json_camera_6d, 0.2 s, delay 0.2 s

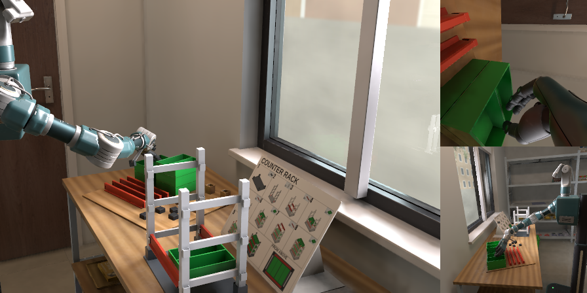R -273 48 2064, 52 46 73, -72 -22 65, 17, tips 15 31 125, 23 62 126, 6 63 126, -10 40 66, -21 39 59. Base. Camera 776, 2 -95 -30
{"arm": {"position": [-0.273, 0.048, 2.064], "rotation": [-0.458, 0.862, -0.218, -0.725, -0.220, 0.653], "gripper": 0.017, "thumb": [0.015, 0.031, 0.125], "index": [0.023, 0.062, 0.126], "middle": [0.006, 0.063, 0.126], "ring": [-0.010, 0.040, 0.066], "little": [-0.021, 0.039, 0.059]}, "base": [0.000, 0.000, 0.000]}

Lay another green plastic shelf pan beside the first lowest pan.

{"arm": {"position": [-0.273, 0.076, 2.072], "rotation": [-0.458, 0.862, -0.218, -0.724, -0.219, 0.654], "gripper": 0.017, "thumb": [0.015, 0.032, 0.125], "index": [0.023, 0.063, 0.126], "middle": [0.006, 0.064, 0.126], "ring": [-0.010, 0.040, 0.066], "little": [-0.021, 0.040, 0.059]}, "base": [0.000, 0.000, 0.000]}
